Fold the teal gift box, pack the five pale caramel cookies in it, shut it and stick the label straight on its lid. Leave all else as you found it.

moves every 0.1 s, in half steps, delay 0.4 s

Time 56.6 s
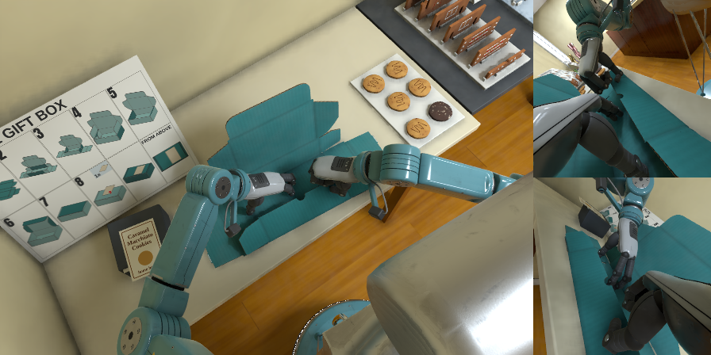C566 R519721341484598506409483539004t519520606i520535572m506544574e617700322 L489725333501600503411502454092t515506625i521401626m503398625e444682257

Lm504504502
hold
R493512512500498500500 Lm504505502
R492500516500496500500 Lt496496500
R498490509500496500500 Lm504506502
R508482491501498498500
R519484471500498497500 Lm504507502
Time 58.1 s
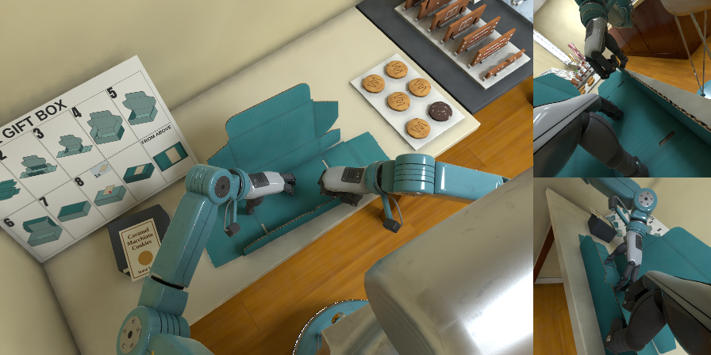C566 R524717331487599505408486537004t517521606i520535572m506544574e620700320 L489725333501600502411502454091t514505624i521401626m505399625e444682257

hold
Lm499498500
hold
hold
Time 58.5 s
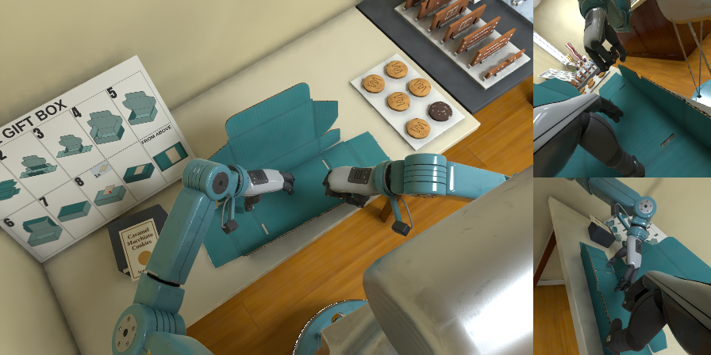C566 R526710329487599506408486536004t517521606i520535572m506544574e618700322 L489720332500600500411500455084t511502625i521401626m507406626e442680258

R501500498
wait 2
R500502503t500502500i501501503 L500498500500498500500t500501500
R504500508500492497500t501507500i501519530 L500474500497490500500t500496500i500506500m500506500
R506498515500486497500t500501500i498533533 L499448502494482501500t500490500i500511500m500511500
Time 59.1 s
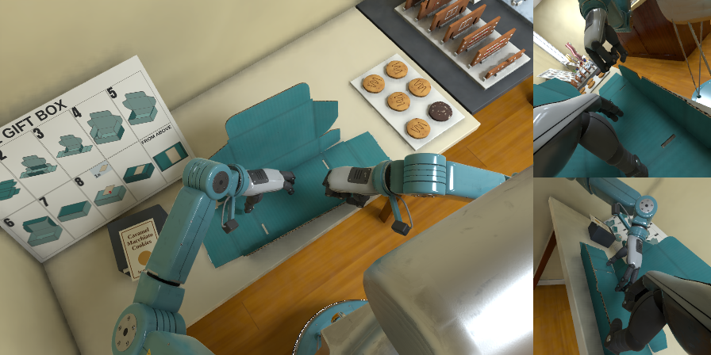C566 R526710329487599505408486536004t517521606i520535572m506544574e618700322 L489720332500600500411500455090t515506625i521401626m504401625e442680258

R508496519500484497500t500498500i497533525 L502434501493476502500i500510500m500510500
R508496519500482497500i496522509 L504434498492470504500t500493499i500504500m500505500
R508496522500478497500 L508456494490466502500t500499500i500502500m500502500e489480507
R508496525500476497500 L510482490490466502500t500501500i500499500
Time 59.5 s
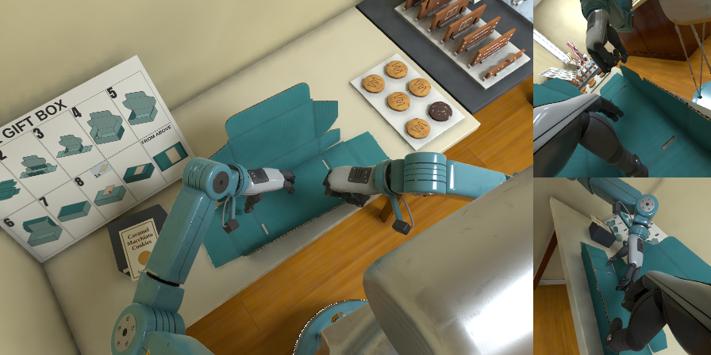C566 R526709329488599505407487534002t517524607i521538582m506544574e619699323 L489717332500600499412499452088t515505625i521403626m504402625e442680258

R508496525501476496500i499501500 L515498489490466502500t500496500i500504500m500503500
R508496525501476496500 L516502487490466502500t500499500i500501500m500501500
R510496526500478497500 L516502487490466502500t500498500i500502500m500501500
R510496526500478497500 L515502489490466502500i500499500m500499500
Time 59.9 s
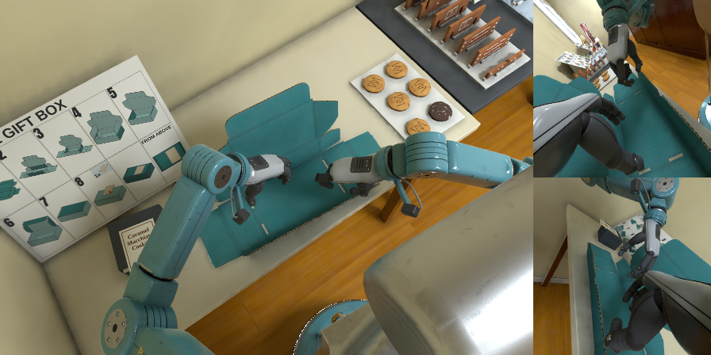C566 R528709333489599503403489521021t517522607i517572608m506544574e622694328 L490705331499600493425494434069t515495625i521412626m504412625e439675260

R510498526498476496500 L515502489490466502500
R508500525498476496500 L514502486490466502500
R508504525501476496500 L514502486489466504500
R509506523501476496500 L516502487489466504500
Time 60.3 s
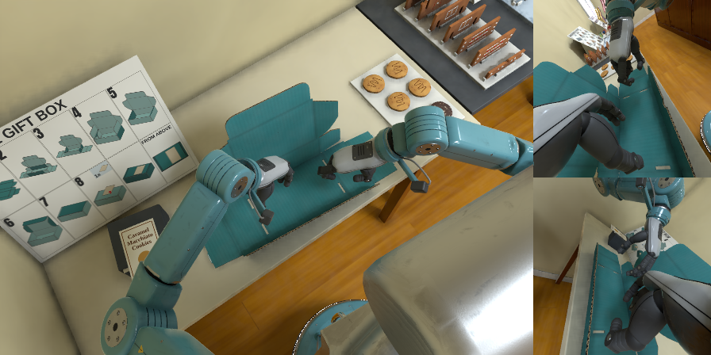C566 R530708339491600502400491503022t517522607i517572608m506544574e624689334 L493705328499599486444488418066t515494625i521414626m504414626e440675260

R511506525501478496500 L515502489490466502500
R510506526501478496500 L514502486490466502500
R508506525500476497500 L514502486490466502500
R508506522500478497500 L513502487490466502500
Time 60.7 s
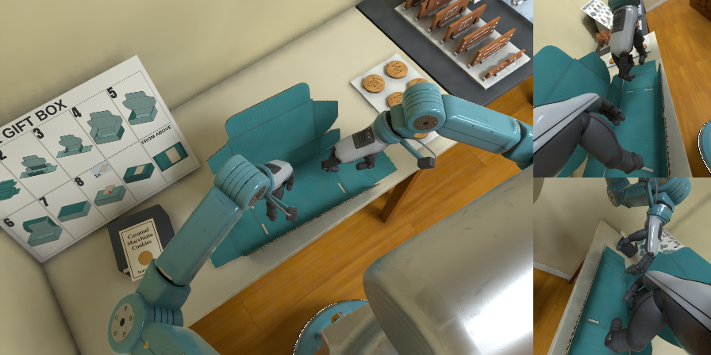C566 R532708344494600501401494485022t517522607i517572608m506544574e624684338 L496705325502598478468480408066t515494625i521413626m504413625e442677262

R508506522501480496500 L513502487490466502500e510494519
R508504519501482496500 L514502486489466504500e503482521
R506504515500486497500 L513500487489468504500e504480524
R504504511500488497500 L513500487490468502500e504482524
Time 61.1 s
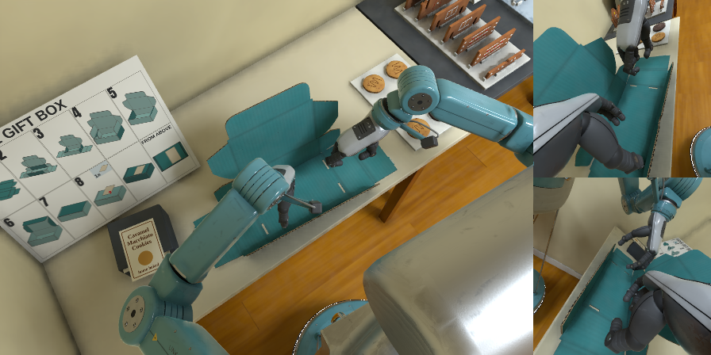C566 R534709350497600500405497468022t517522607i517572608m506544574e623682341 L499705322506596472493473404066t515494625i521413626m504413625e446679265

R502502507 L514502486490466502500e505482522
R500500503500498500500 L513502487490466502500e506482521
L510500490493474502500e506484518
L508500494495482503500e504490514
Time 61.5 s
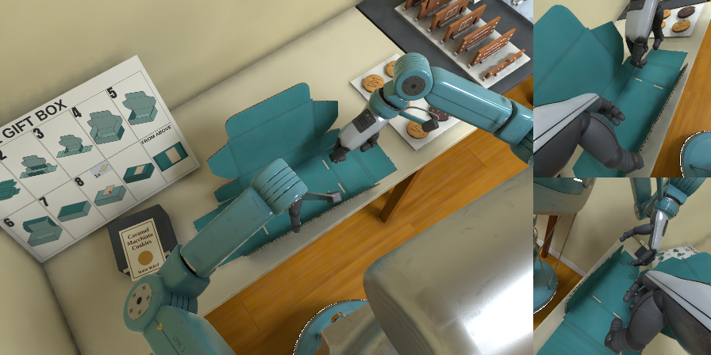C566 R536710354499600500411499455022t517522607i517573608m506544574e620680343 L502705319512594467518465408066t515494625i521413626m504413625e447676269

L504502495496490502500e504494508
hold
R500500500 L500500500
hold
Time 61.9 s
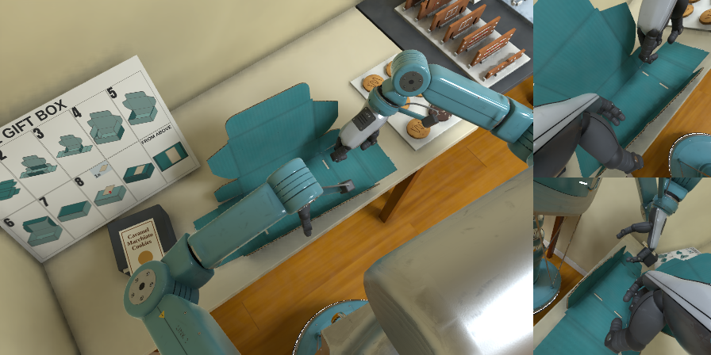C566 R536710355500600500412500452022t517522607i517573608m506544574e619679344 L505705316518592465539460417066t515494625i521413626m504413625e448673273

hold
hold
R500524500
R500548500 L499502502
R499564502 L495518509e491494498
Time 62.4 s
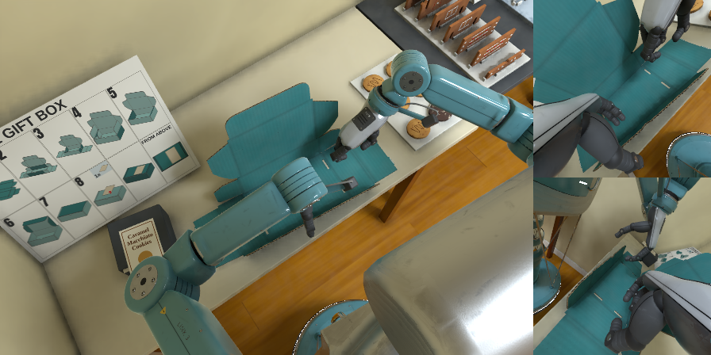C566 R536710355500600500412500452022t517522607i517573608m506544574e619679344 L506706316519591464543459420066t515494625i521413626m504413625e449672274

R499570502 L493536515e488490495
R500562500 L493544512500498500500e492500494
R500546500 L495546506e496512489
R500532500 L496542507
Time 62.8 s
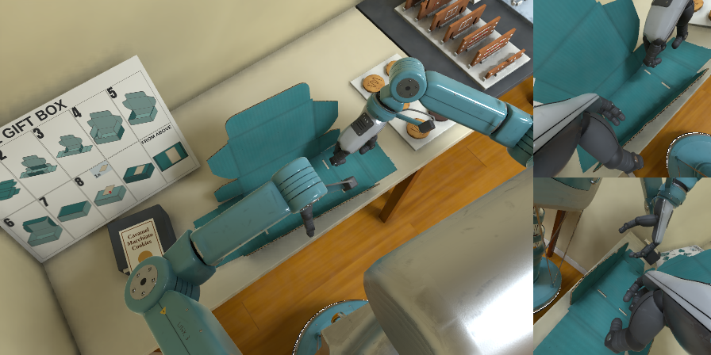C566 R536717355500600500412500452022t517522607i517573608m506544574e619681342 L506706316519591464543459420066t515494625i521413626m504413625e449672274

R500524500 L493534512
R503520500 L492526516
L490522518
Rt499499501 L493522512
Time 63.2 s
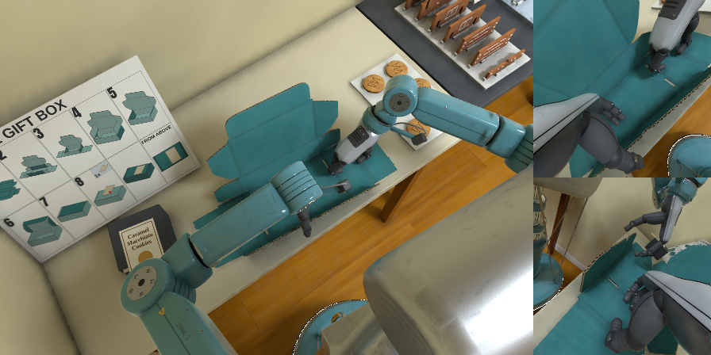C566 R536729355500600500412499452022t517522607i517572607m506544574e619685339 L504716318519591464544459420066t515494625i521413626m504413625e447672273

Ri500500502 L495524506
L497524500t501497500i500499500m499500500
R503518500500498497500 L500522497t501493500i500499500m500499500
Lt501495500i500497500
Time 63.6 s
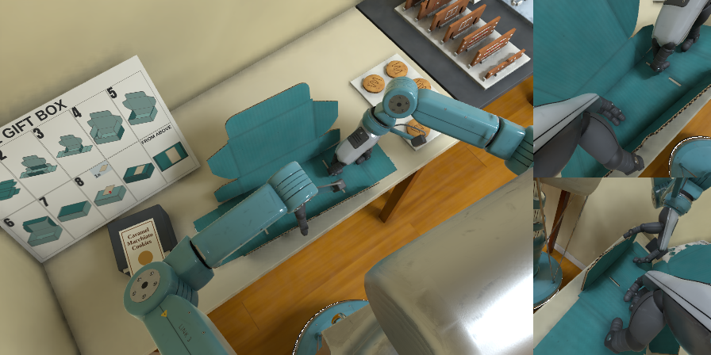C566 R536729355499600500412499453022t517522606i517572606m506544574e619686339 L503721322519591464544459420067t515496625i521415626m504413625e448674272

Rt499500502i500501503 Lt500494500i501499501m500500501
Lt500496500
Lt500497500
Rt498500502i499502503 Lt500499500
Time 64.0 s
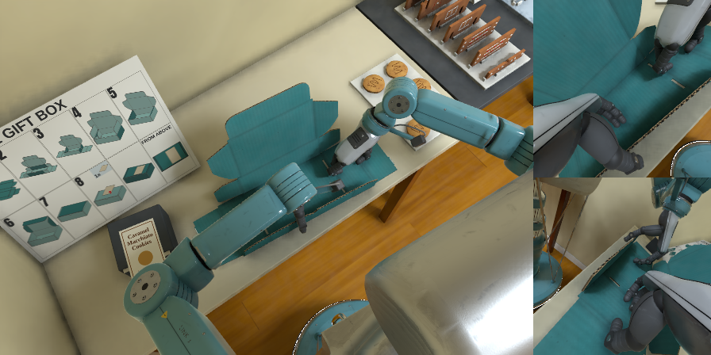C566 R535729355499600501412500452022t517521606i517572606m506544574e619686339 L502722323519592467544462419059t515493624i520421625m504418624e448674272

Li500496500
hold
Lt500501500
Ri499503503 L503516490m500498501
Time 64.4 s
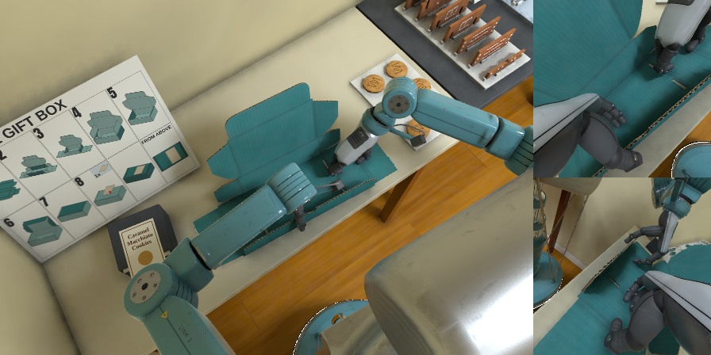C566 R535729355499600501412500452022t517521606i517572607m506544574e619686339 L502722323519593467545462419055t515491624i521422625m504420624e448674272

L506516487
R503516500 L506516487m500498501
R503496500 Lt500498500i500500501m500500501
R503468500t498500501i499503503
R500436500
R502418501499500502500t501500499i500499499
R516428490496500505500i500498498 L505518488
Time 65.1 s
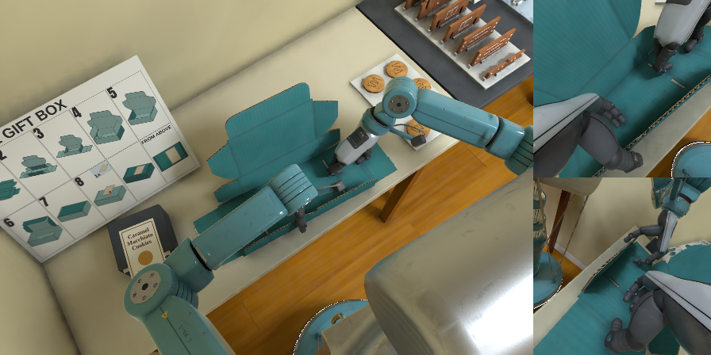C566 R536729355499600500412500452022t517521607i517572607m506544574e619686339 L502722322519593467545462419058t515492624i521420624m504419625e448674272

R535446477494500511500
R553476464492500516500i500499499
R567502457488500521500
R571516452485500521500
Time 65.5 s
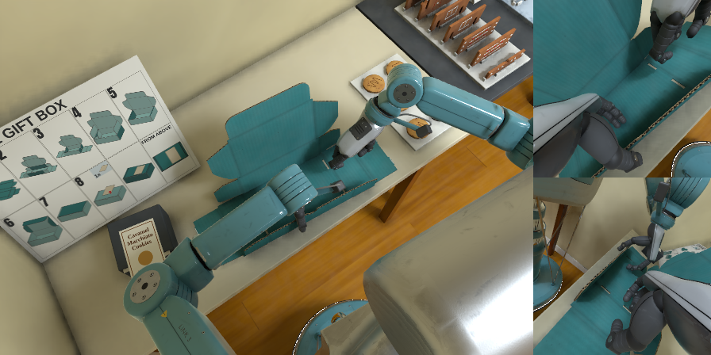C566 R536720355500600500412500452023t515521608i516575610m506544574e619682342 L502722323519593467545462419056t515491624i521421625m504419625e448674272

R567520454486500520500
R545532470491500514500
R521546487496500507500
R505550497
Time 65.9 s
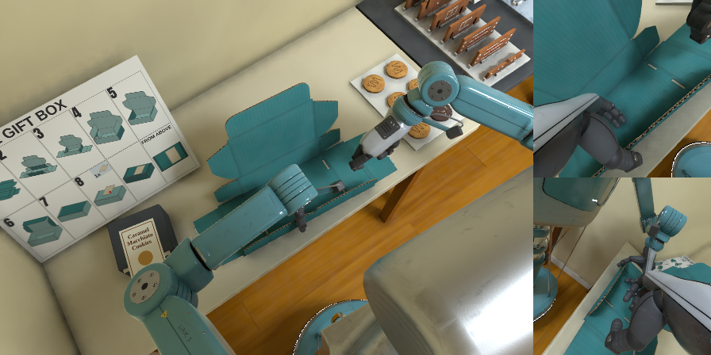C566 R546711347488599494413487453022t516521607i516573608m506544574e635680336 L502722323519593467545462419056t515491624i521421625m504420625e448674272

R500546500
R499528502
R500510500
hold
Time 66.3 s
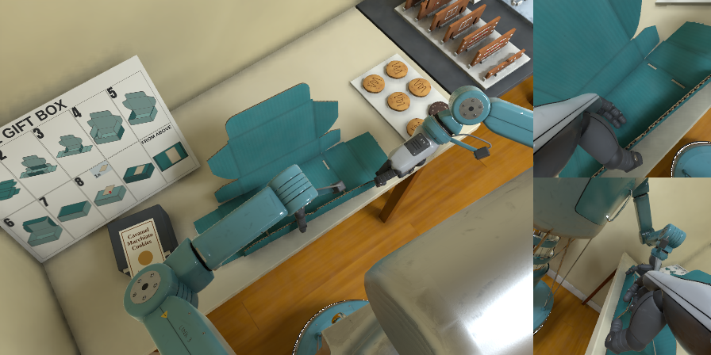C566 R556717340477597488415474454022t516521607i516573608m506544574e648678327 L503722322519593467545462419055t515491624i521422625m504420625e448674271

hold
R492510522
R481518542
R465514549
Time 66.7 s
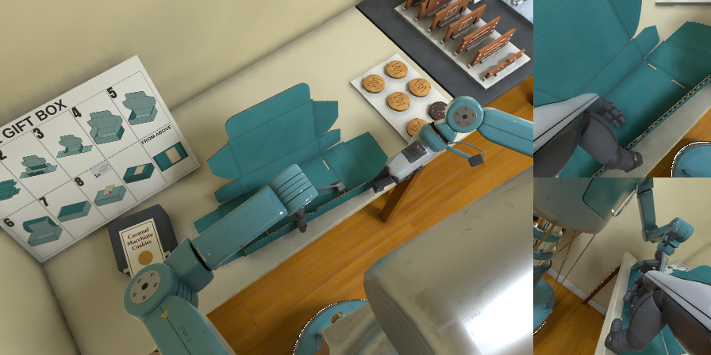C566 R556724340477597488415474454022t516521607i516573608m506544574e647681325 L503722322519593467545462419055t515491624i521422625m504420625e448674272

R452504546 Lt500502500i501492500m500493500
R440500529 Lt500498500i501499500m500500501
R433500509500500500500 Lt500502500i501492501m500493500
R435500485 Lt500503500i501491501m500493501
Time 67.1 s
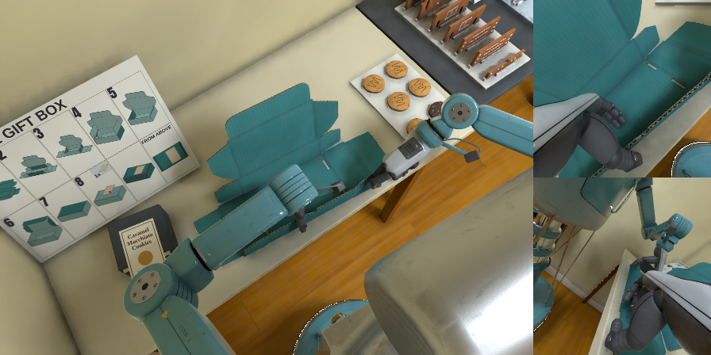C566 R554726344477597488415474454022t516521607i516573608m506544574e644683327 L503722322519593467545462419055t515490624i521422625m504420625e448674272

R444500467500498500500 Li501489501m500491501
R459502461500490500500 Li501488501m499491501
R472502464500482500500i500500499 Li501487501m499490501
R484502469500482500500 Li501486500m499490501
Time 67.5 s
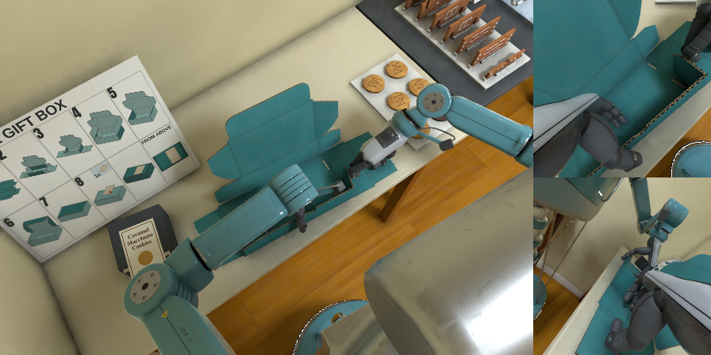C566 R542726350477597487415474454022t516521607i517572608m506544574e631687332 L503722322519593467545462419055t515490624i521421624m504420625e448674272

R493500474500486500500 Li501485500m500490501
R498500483 Li501484500m500490501
Ri500501500 Li502483499m500490501
Li502482499m500490501
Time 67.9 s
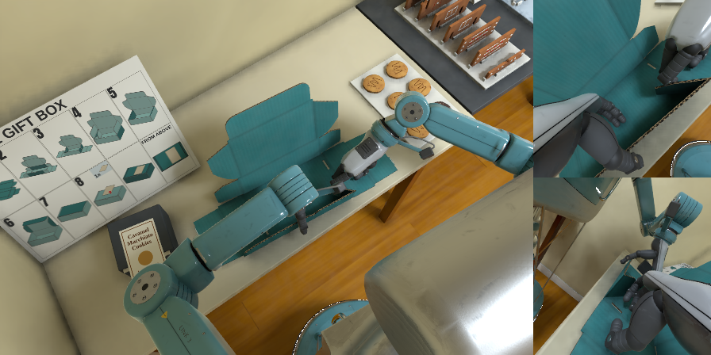C566 R533726344478597486418474449022t516521607i517572608m506544574e623690333 L503721322519593467545462419061t515494624i521419625m504417625e448674272

Li502482499m500490501
Li502481498
Ri500500501 Li502480498m500489501
Li502479498
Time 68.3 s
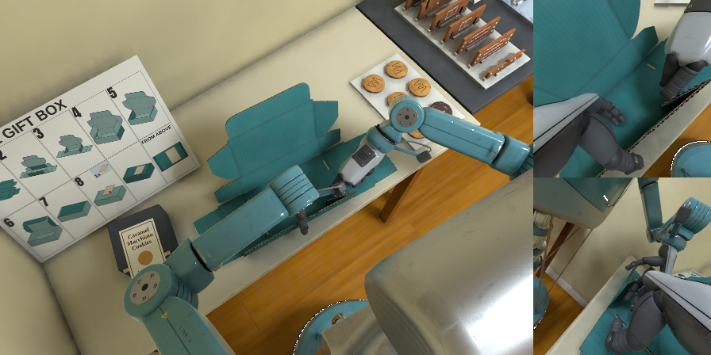C566 R532726339479597484422474443022t516521607i517572607m506544574e622691333 L503721322519593467544462419063t515494624i520418626m504414625e448674272

Li503479498
R499502504 Li503478497
R498504506 Li503477497
hold
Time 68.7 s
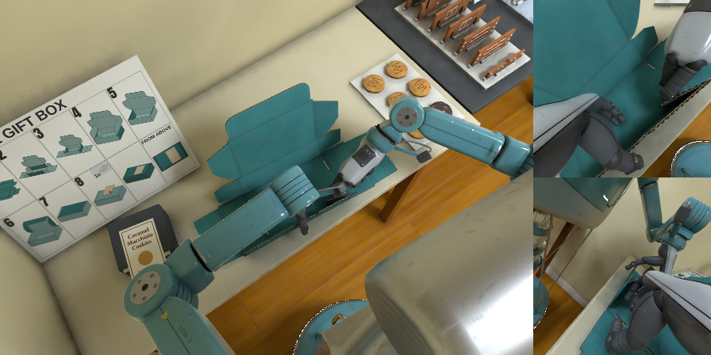C566 R532726339479597484422474443022t516521607i517573607m506544574e622691333 L503721321519593467544462419064t515494624i521417625m504414625e448674272

Lt500499501i503476497m500489502
hold
Li503475496
R500500500 Lt500499500i503475496
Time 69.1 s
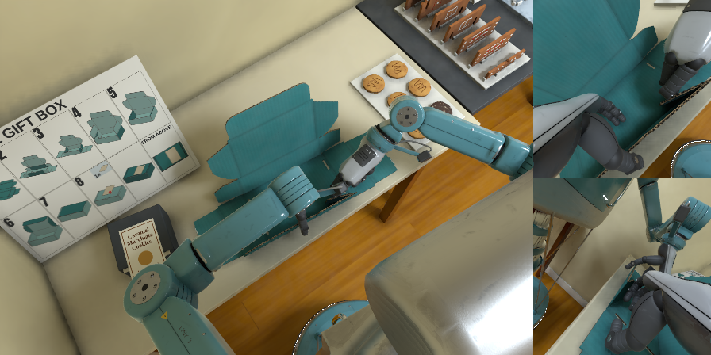C566 R532726339479597484422474443022t516521607i517573608m506544574e622691333 L503721321518593467544462419065t515494624i521416625m504413625e448674272

R504500495
R506500505500504500500 Li503475495
R508500525500514500500i500500499 Lt500499499m499490501
R516500544500520500500 Li503475495
R528498554500516500500
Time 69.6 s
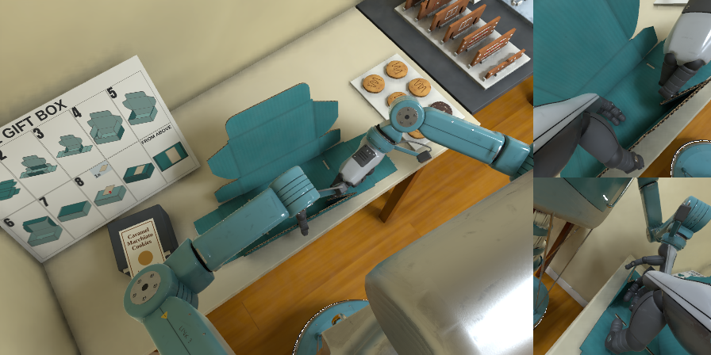C566 R532726338479597485422474443022t516521607i517572608m506544574e622691333 L503721321518593467544462419066t515494625i521415626m504412625e448674272

R537498562499516502500 Li502476496
R539498566496522507500
R539496569495528512500 Lt500501500
R537494572494530513500i500500501 Lm500491501
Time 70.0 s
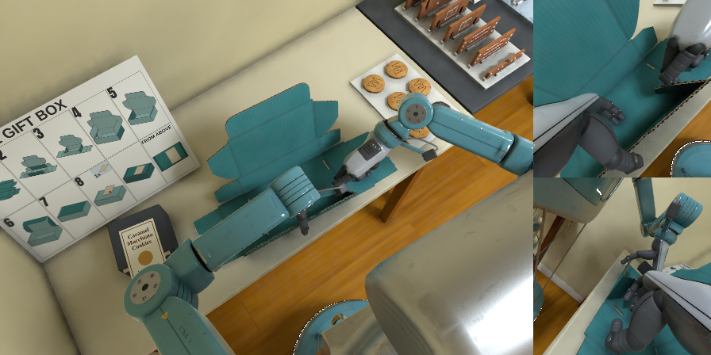C566 R535725344477597487417474451022t516521607i517572607m506544574e626690332 L503721321518593467544462419066t515493624i522413625m504412625e448674272

R529496578494530513500
R520504589495528512500
R503508591497522510500 Lm501491501
R485508584499514507500 L496526502
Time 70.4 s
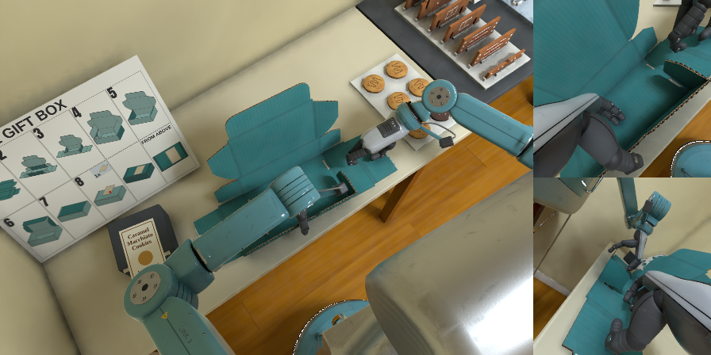C566 R544724358469595489411467467022t516521607i517572607m506544574e633687331 L503721321518593467544463419066t515493624i521413625m504412626e448674272

R471508572500508503500
R460508561
R454506537500500500500
R454504506 Lt500499501m501491501
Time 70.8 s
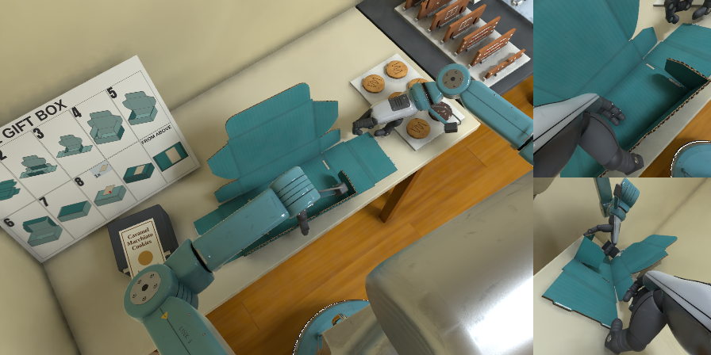C566 R547724376459591493410459485022t516521607i517572608m506544574e632687331 L503721321518593467544463419067t515494624i521413625m504412626e448674272

R456502484 Li502475495
R458502476e495504496
R472504471500496500500
R498502467500488500500 Li501475495
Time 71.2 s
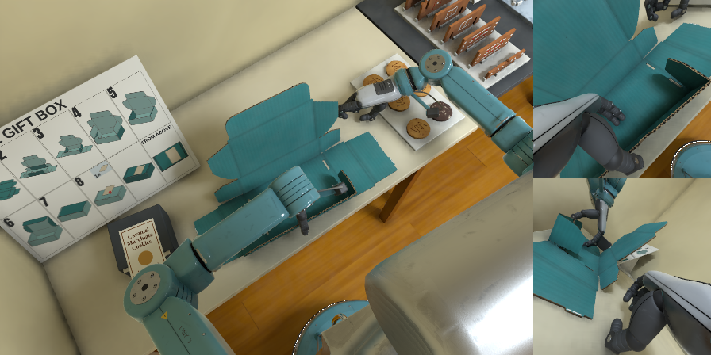C566 R538725386458590493411457486022t516521607i517572608m506544574e619687338 L503721321518593467544463419067t515494624i521413626m504413626e448674272

R517504467502480501500 Lt500498500
R521504478506474502500
R520506485509470502500
R517506488512468502500 Lm501492500
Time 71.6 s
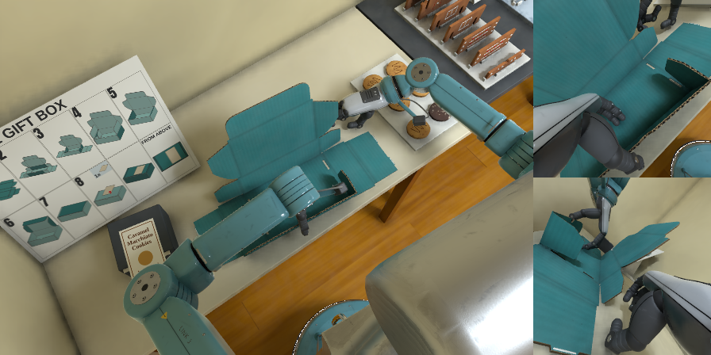C566 R531724381458591493411458485022t516521607i517572608m506544574e617688337 L503721321518593467544462419067t515495625i522413625m504412626e448674272

R514508480518472500500
R506506464527482499500
R491506451533494498500i500500499 Lt500498499i501474494
R472506443534500497500 L497526500
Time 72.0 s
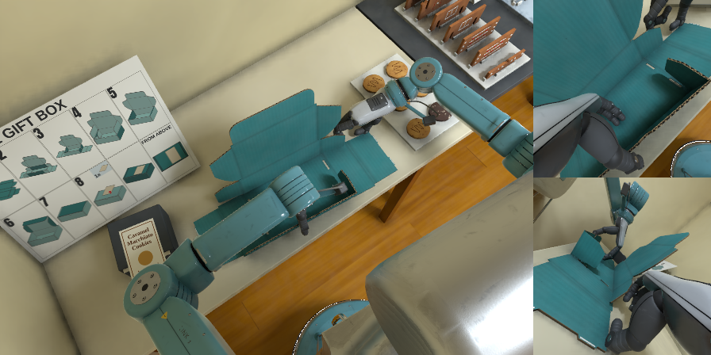C566 R536725374459591490417458464022t516521607i517573608m506544574e619688337 L503721321518593467544462419067t515494625i521413625m504412626e448674272

R452508445530508499500 Li502473495
R434514448517516504500i499507502 Li503472495
R429520454509520508500i498511503 Li504470495
R436520468503522505500i498513504
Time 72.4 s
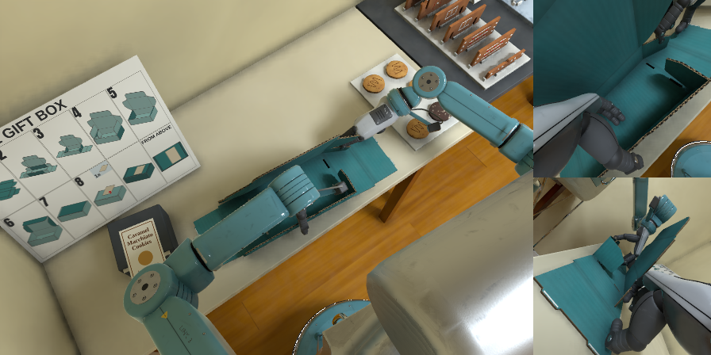C566 R537724368460591506420468449020t516521607i517568606m506544574e624688334 L503720322518593468544463418065t515493624i520415625m504412625e448674272

R448512491502520504500i498510502 Lt501500501m501496501
R461512507502514501500i499506501 Li505478496m501497501
R474510512 Li505479496m500498501
R485506509503504500500t501502499i500503500 Li506482497m500499501
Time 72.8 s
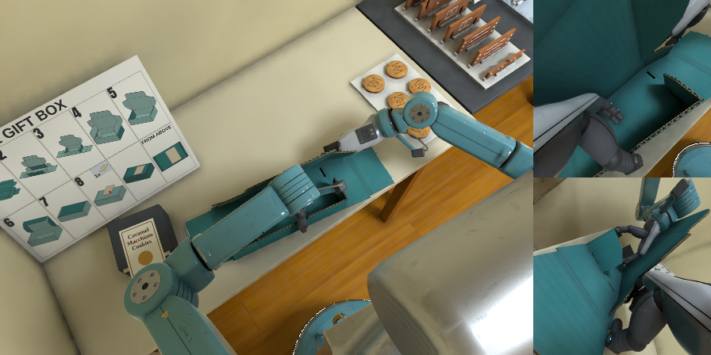C566 R526725362457588521415469458021t516521607i517570607m506544574e626692329 L503720322518593468545464419069t515493624i518409624m504409625e448674272

Rt501508498i501493498m500500498 Li506484497m500500501
Rt501514496i502486496m500500497 Li507485497m500501500
Rt502516495i503483494m500500497 Li507485498m500501500
Rt501508498i502490496m500500497 Lt499499500i507486498m500501500
